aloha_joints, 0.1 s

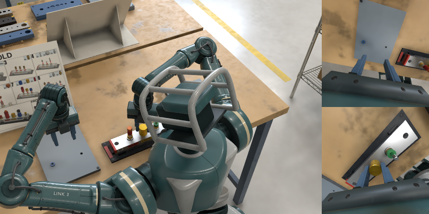R joints 114 24 -91 122 -67 86 -39, 302 -38 67, 0 0 -100, -70 -71 0, 32. L joints 123 57 -94 112 115 -104 47, 378 242 145, 1 0 -100, -19 -98 0, 50. Torso joints 256. Base. Camera -429 535 1138, 52 -47 -72, -64 -76 3
[2.143, 0.990, -1.647, 1.955, 2.015, -1.816, 0.814, 0.46, 1.981, 0.425, -1.588, 2.122, -1.172, 1.507, -0.682, 0.29, 0.256, 0.000, 0.000, 0.000]

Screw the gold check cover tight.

[2.143, 0.989, -1.647, 1.954, 2.016, -1.816, 0.813, 0.46, 2.049, 0.422, -1.651, 2.121, -1.136, 1.450, -0.237, 0.00, 0.255, 0.000, 0.000, 0.000]
